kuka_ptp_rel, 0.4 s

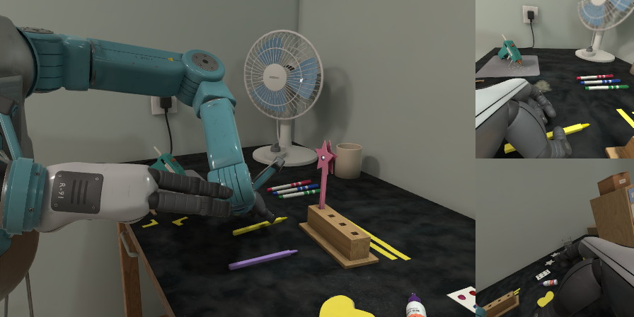R joints 39 19 -41 136 14 -65 90, 470 38 228, 18 89 -42, 98 -12 15, 96, tips 15 -12 123, 21 106 124, 4 106 125. L joints 93 52 -117 105 -125 111 40, 446 458 23, 42 56 -72, 80 -60 0, 10, tips 18 -29 106, 18 -65 108, 6 -43 75. Torso joints 205. Camera 685 -344 402, -33 90 -29, 94 35 0

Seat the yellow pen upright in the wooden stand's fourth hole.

L: PTP_REL {A1 -0.52, A2 -0.31, A3 0.00, A4 -0.63, A5 -0.23, A6 -0.41, A7 0.04}
L: GRIP(10.2)
